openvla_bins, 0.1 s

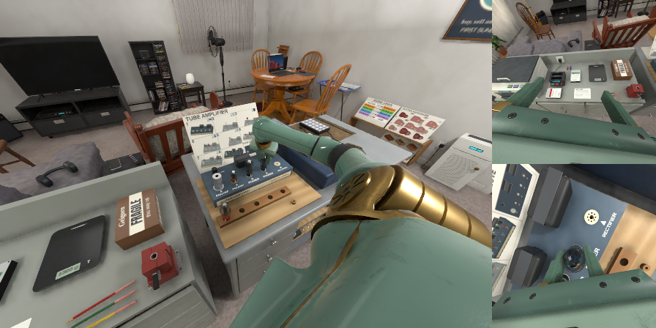R 86 -18 774, 12 55 82, 91 28 -31, 36. L -503 175 -138, -51 -1 86, 86 -1 51, 110. Base. Head -50 40. Camera 605, 0 -77 -64

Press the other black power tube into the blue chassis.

128 128 128 128 128 128 110 128 128 128 128 128 128 255 128 128 128 128 128
